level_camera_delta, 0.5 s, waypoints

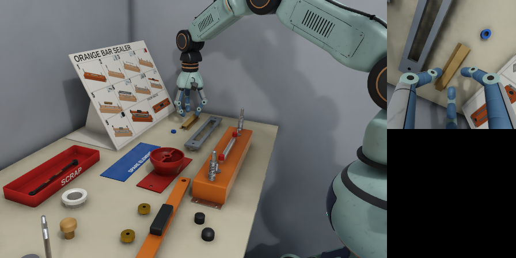R 11 390 1103, 5 100 -2, -94 5 33, 43, tips 0 -29 146, 26 14 147, -26 15 146. Base. Camera 437, 3 38 92, 100 -7 0

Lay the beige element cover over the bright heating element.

R502529502500499500501t500500500i500500500m499501500
